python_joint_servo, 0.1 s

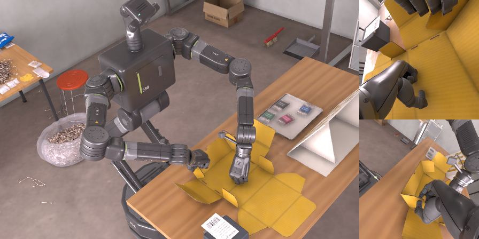R joints 98 42 -115 98 126 -44 -53, 425 -106 69, -9 0 -100, 1 100 0, 0, tips 18 42 105, 19 56 107, 6 45 63, -10 43 56, -22 42 51. L joints 82 13 -101 61 97 -53 -29, 545 15 -8, -6 26 -96, -27 93 26, 11, tips 16 -16 107, 21 -42 63, 7 -43 74, -10 -40 66, -21 -39 60. Torso joints 265. Base. Camera 1311 -856 1381, -59 46 -66, 69 71 -11
right.servo_j([1.716, 0.732, -2.015, 1.710, 2.200, -0.760, -0.933])
right.gripper.move(0.000)
right.move_thumb(0.018, 0.042, 0.105)
right.move_index(0.019, 0.056, 0.107)
right.move_middle(0.006, 0.045, 0.063)
right.move_ring(-0.010, 0.043, 0.056)
right.move_little(-0.022, 0.042, 0.051)
left.servo_j([1.433, 0.219, -1.755, 1.064, 1.685, -0.933, -0.503])
left.gripper.move(0.011)
left.move_thumb(0.016, -0.016, 0.107)
left.move_index(0.021, -0.042, 0.063)
left.move_middle(0.007, -0.043, 0.074)
left.move_ring(-0.010, -0.040, 0.066)
left.move_little(-0.021, -0.039, 0.060)
torso.move(0.265)
base.move(0.000, 0.000, 0.000)

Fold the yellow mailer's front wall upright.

right.servo_j([1.637, 0.648, -1.950, 1.490, 2.351, -0.971, -0.995])
right.move_thumb(0.021, 0.062, 0.091)
right.move_index(0.023, 0.036, 0.094)
right.move_middle(0.006, 0.044, 0.063)
right.move_little(-0.021, 0.042, 0.051)
left.servo_j([1.402, 0.218, -1.756, 1.045, 1.690, -0.916, -0.532])
left.move_thumb(0.016, -0.017, 0.107)
left.move_index(0.021, -0.041, 0.064)
left.move_middle(0.006, -0.043, 0.075)
left.move_ring(-0.011, -0.040, 0.066)
left.move_little(-0.021, -0.039, 0.059)
torso.move(0.264)
